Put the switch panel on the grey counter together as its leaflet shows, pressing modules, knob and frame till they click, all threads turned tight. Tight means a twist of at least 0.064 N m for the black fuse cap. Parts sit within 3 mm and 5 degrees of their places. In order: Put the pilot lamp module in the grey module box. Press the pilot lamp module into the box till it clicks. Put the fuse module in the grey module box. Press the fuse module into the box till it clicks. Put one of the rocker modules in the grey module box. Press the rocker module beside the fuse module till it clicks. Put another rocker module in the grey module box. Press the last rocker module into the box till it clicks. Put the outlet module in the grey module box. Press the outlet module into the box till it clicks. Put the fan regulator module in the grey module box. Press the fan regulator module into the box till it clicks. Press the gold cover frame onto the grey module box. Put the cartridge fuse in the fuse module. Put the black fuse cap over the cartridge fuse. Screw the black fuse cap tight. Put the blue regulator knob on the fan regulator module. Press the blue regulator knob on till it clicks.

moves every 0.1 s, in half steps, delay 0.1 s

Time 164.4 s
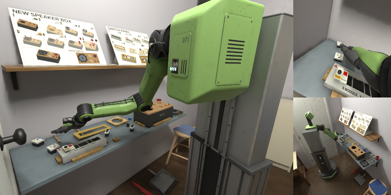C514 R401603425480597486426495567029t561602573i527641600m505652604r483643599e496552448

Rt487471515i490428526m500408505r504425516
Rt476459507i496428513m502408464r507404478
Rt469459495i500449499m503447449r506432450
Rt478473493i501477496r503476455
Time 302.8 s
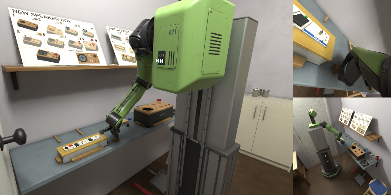C514 R456619470524594524453489588000t518535607i519553608m506543574r490540566e498528475

Rt501505498i501495498m500500497r500500497
Ri501496499m500500497r500500497
Rm500500497
Rm500500497r500500497
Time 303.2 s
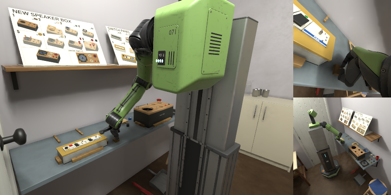C514 R456619471524594524453489588000t518536606i519552608m506543570r490540562e498528475

Rm500500497r500501497
hold
R499492498m500500497r500501498e499492498
R499478498e499478498
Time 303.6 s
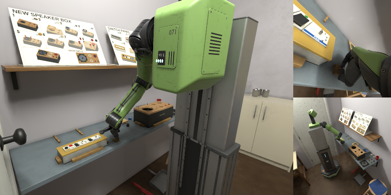C514 R456619471524594524453489588000t518536606i520552608m506544566r490541558e498528475

R500462500m500501498r500501498e498464501
R500450500e498452504
R500444500e498450504
R498450501e498452501
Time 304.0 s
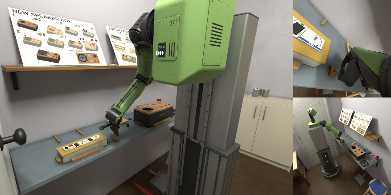C514 R456612470524594524453489588000t518536606i520552608m506544563r490542556e498521475

R498454501499500498500e500456500
R500460500e501460497
R500474500e503470493
hold
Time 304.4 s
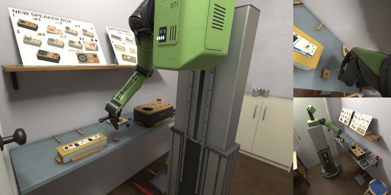C514 R456602470524594525453489587000t518536606i520552608m506544563r490542556e498511475

hold
hold
hold
hold
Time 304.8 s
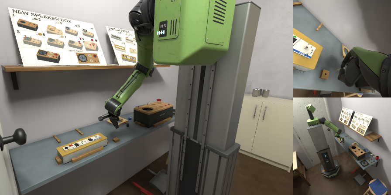C514 R456601471524594524453490588000t518536606i520552608m506544563r490542556e498509475

R490498490497492499500
R479498480493484497500
R469496468489476495500
R461494461489472495500
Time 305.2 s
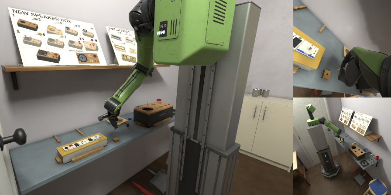C514 R453600468524594523446493584000t518536606i520552608m506544563r490542556e497509475

R460492459488468496500
R462492458488468496500
R463492460489466498500
R463492460489466498500
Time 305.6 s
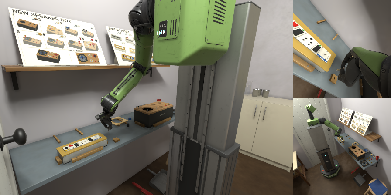C514 R446599460522595520430501571000t518536606i520552608m506544563r490542556e494508475

R465492463492466498500
R465492463492466498500
R466490465492466498500
R466490465493466500500
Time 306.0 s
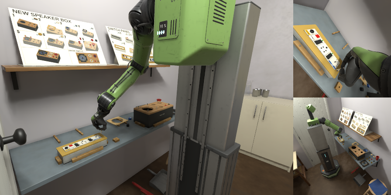C514 R438597452519596519414507551000t518536606i520552608m506544563r490542556e490506476

R467492467494466499500
R469492468496466501500
R470490470496466501500
R470490470497466502500
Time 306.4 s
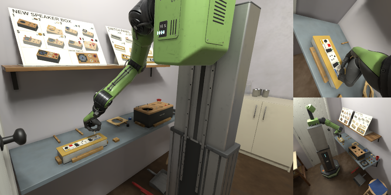C514 R429595444514597520403509524000t518536606i520552608m506544563r490542556e485504477

R471492471497466502500
R471492471495466503500
R472492473496466505500
R471490476498466504500
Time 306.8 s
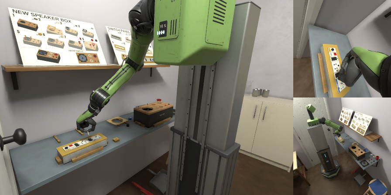C514 R423594437507598520400507498000t518536606i520552608m506544563r490542556e482502477

R471490479499466506500
R471492479499466506500
R471492479500466507500
R472492480500466507500
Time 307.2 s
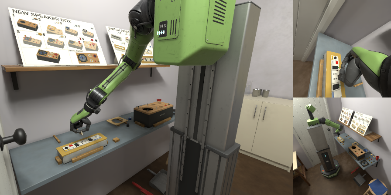C514 R416592433498598520404504472000t518536606i520552608m506544563r490542556e478500477

R473490482500466507500
R473490482501466509500
R473492485501466509500
R472492488500466510500
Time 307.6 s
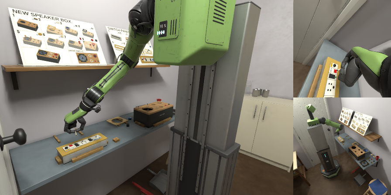C514 R410590429487597519414498449000t518536606i520552608m506544563r490542556e475498478

R473490489500468510500
R474490491501468512500
R474488494501468512500
R475488495501470512500
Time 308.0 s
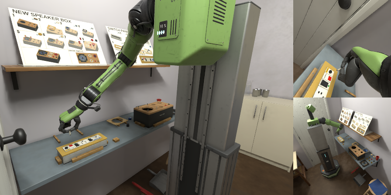C514 R405588427477596515428493431000t518536606i520552608m506544563r490542556e472497478

R481490496502474511500
R486492497501480509500
R492496498501490504500
Rt502504498m500501499r500501500
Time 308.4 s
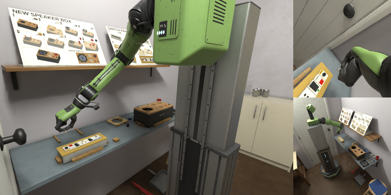C514 R400586426467594510444489418000t518536606i520552608m506544563r490542556e469494478

hold
R500500500500500500500
R500502500
R500510500e500510500
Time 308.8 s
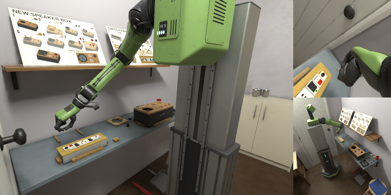C514 R399586426466594510445489418000t519536606i520552608m506545562r490543556e469495477

R502524499e498524501
R502540499e503540501
R500552500e508554497
R497556499e512562497
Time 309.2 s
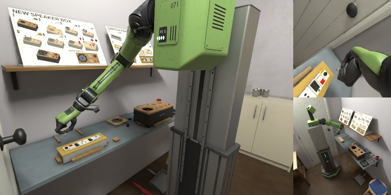C514 R400592426466593510444489418000t519536606i520552608m506545562r490543556e470503477

R499552498e508554497
R499544498e500544500
R499534498e489528502
R499518498e488514503
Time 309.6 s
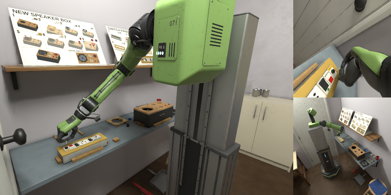C514 R400602426465593510444488418000t519536606i520552608m506545562r490543556e471511477

hold
hold
hold
hold
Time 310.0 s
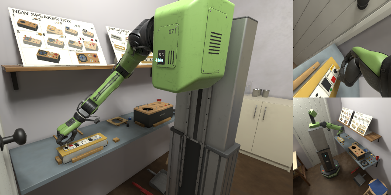C514 R399604426466594510445489418000t519536606i520552608m506545562r490543556e469513477

R498502501503500501500
R497502499504498502500
R499500498
hold
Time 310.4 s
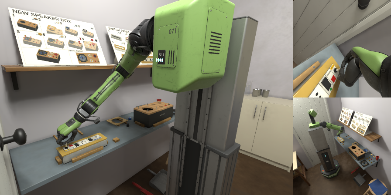C514 R399604426465593512445490417000t519536606i520552608m506545562r490543556e470514477

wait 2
R500502500
R500508500e500510500
R500512500e498514501
R499510498e500510500
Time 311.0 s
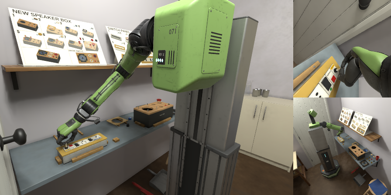C514 R399605426465593512445490417000t519536606i520552608m506545562r490543556e470515477

Re500504500
hold
hold
hold
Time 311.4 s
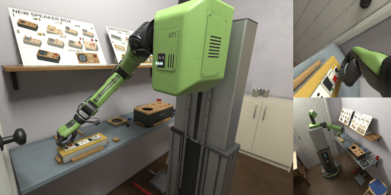C514 R399606426465593512445490417000t519536606i520552608m506545562r490543556e469515477

R500502500
R500510500e502512499
R500518500e500518500
R500516500e500516500
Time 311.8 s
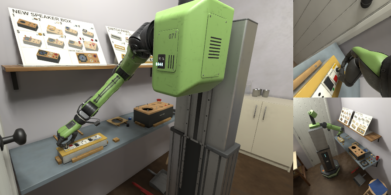C514 R399608426465593512445490417000t519536606i520552608m506545562r490543556e469518477

hold
hold
hold
hold
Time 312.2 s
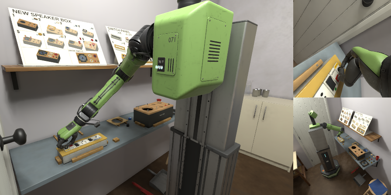C514 R399609426465593512445490417000t519536606i520552608m506545562r490543556e469518477

Rt500503499
Rt500501499i500499499
Rt500499500i500501500
Rt500498500i500502500
Rt501497501i500503500
